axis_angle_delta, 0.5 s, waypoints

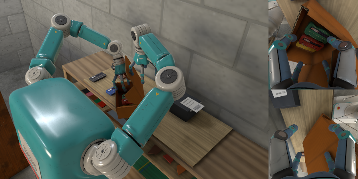R 462 30 246, 15 0 -99, -66 74 -10, 98, tips 0 -56 124, 57 0 123, 0 55 123, -57 0 123. L 452 144 111, 0 -46 -89, 74 59 -31, 90, tips 0 52 123, 59 0 122, 0 -51 123, -45 0 124. Base. Camera -191 -643 853, 53 60 -60, 76 -65 3

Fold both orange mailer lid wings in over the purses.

right position: 0.4 -0.4 -0.1; rotation: 0.04 0.07 1.00 2.8; gripper: 10.3; thumb: 0.0 0.0 0.0; index: 0.0 0.0 0.0; middle: 0.0 0.5 -0.1; ring: 0.0 0.0 0.1
left position: -0.4 -0.5 -0.4; rotation: -0.14 0.28 0.95 2.5; gripper: 8.8; thumb: 0.0 -0.2 0.0; index: 1.8 0.0 -0.3; middle: 0.0 0.0 0.0; ring: -1.5 0.0 -0.4
